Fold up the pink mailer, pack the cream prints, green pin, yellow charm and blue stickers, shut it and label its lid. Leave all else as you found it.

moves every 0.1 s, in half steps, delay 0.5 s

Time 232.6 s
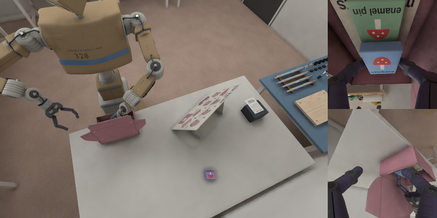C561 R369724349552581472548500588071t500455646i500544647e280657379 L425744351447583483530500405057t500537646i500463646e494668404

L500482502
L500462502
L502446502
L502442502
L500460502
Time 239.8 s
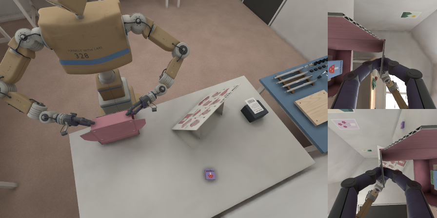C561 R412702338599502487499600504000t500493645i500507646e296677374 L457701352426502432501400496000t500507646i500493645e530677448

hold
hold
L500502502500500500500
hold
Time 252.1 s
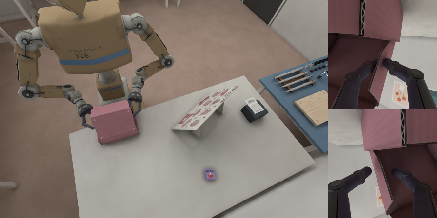C561 R404730349564521426577487563046t500467645i500529647e308702391 L458729366491521403599513494000t500508645i500493647e510704459

R469492536e481502514
R467490533500498502500
R470484522501486510500
R473476512503476516500
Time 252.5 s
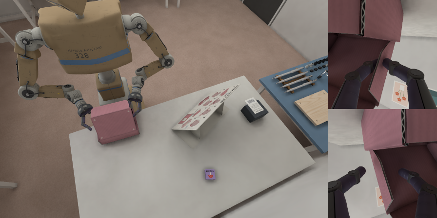C561 R403729349564521426577487563060t500461646i500538647e308702391 L458729366491521403599513494000t500508645i500493647e510704459

R472468504505472518500
R474464500504470520500
R478458496504468520500
R482456495504468520500
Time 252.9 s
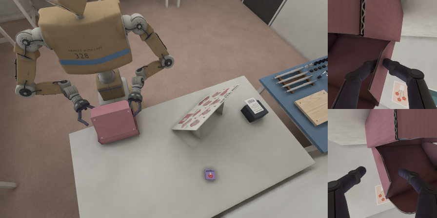C561 R397727356565522428575488565060t500461646i500538647e302702393 L458729366491521403599513494000t500508645i500493647e510704459

R487456493506470521500
R491458491506470521500
R499460492506470523500 Li500518490
R507462493506470523500
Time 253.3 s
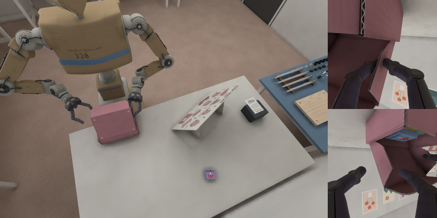C561 R392720357575534443562496579060t500461646i500538647e288685386 L458729366491521403599513494000t500508645i500493647e510704459

R515466491506472525500
R527468494504472524500e544438451
R538472497504472524500e565440445
R548478502504472524500e577442444 Le500500500
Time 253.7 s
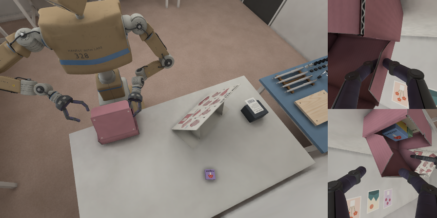C561 R390710356579547461543501590060t500461646i500538647e279662382 L458729366491521403599513494000t500508645i500493647e510704459

R558484507504472524500
R567488511504472524500
R577494514504472522500
R583500515504472520500
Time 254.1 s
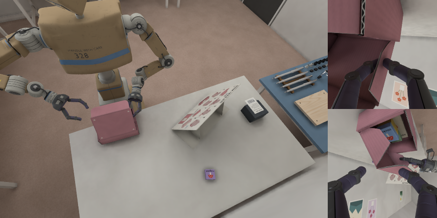C561 R394703355577561479523503597060t500461646i500538647e284649375 L458729366491521403599513494000t500508645i500493647e510704459

R587504517502472522500
R587508517500474522500
R585510517500476520500
R573512514503478518500e621478516
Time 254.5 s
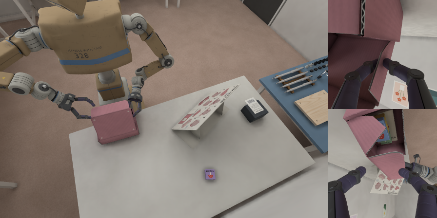C561 R407700357567574497502502600060t500461646i500538647e303638363 L458729366491521403599513494000t500508645i500493647e510704459

R557508509501482514500
R542506505499486508500
R522504502500492504500
R504502500
